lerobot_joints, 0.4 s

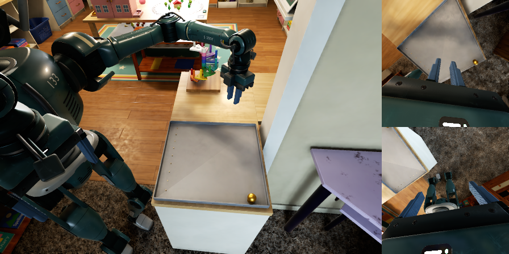R joints 129 38 -94 114 -53 96 -103, 332 -120 469, 0 0 -100, 0 -100 0, 110. L joints 97 62 -92 82 -87 96 81, 497 406 313, -1 -1 -100, 87 -50 -1, 23. Torso joints 456. Base. Camera 620 -182 801, -31 60 -74, 91 42 -4
{"right_j1.pos": 129.5, "right_j2.pos": 38.2, "right_j3.pos": -93.8, "right_j4.pos": 114.0, "right_j5.pos": -53.2, "right_j6.pos": 96.3, "right_j7.pos": -103.2, "right_grip.pos": 100, "left_j1.pos": 97.5, "left_j2.pos": 61.6, "left_j3.pos": -91.6, "left_j4.pos": 81.9, "left_j5.pos": -86.6, "left_j6.pos": 96.1, "left_j7.pos": 80.6, "left_grip.pos": 21, "t1.pos": 455.7, "forward.pos": 0.0, "left.pos": 0.0, "turn_left.pos": 0.0}

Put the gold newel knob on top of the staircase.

{"right_j1.pos": 129.6, "right_j2.pos": 38.1, "right_j3.pos": -93.7, "right_j4.pos": 114.0, "right_j5.pos": -53.1, "right_j6.pos": 96.3, "right_j7.pos": -103.0, "right_grip.pos": 100, "left_j1.pos": 97.5, "left_j2.pos": 61.8, "left_j3.pos": -91.6, "left_j4.pos": 82.0, "left_j5.pos": -86.6, "left_j6.pos": 96.1, "left_j7.pos": 80.6, "left_grip.pos": 21, "t1.pos": 455.7, "forward.pos": 20.0, "left.pos": -59.1, "turn_left.pos": -6.7}
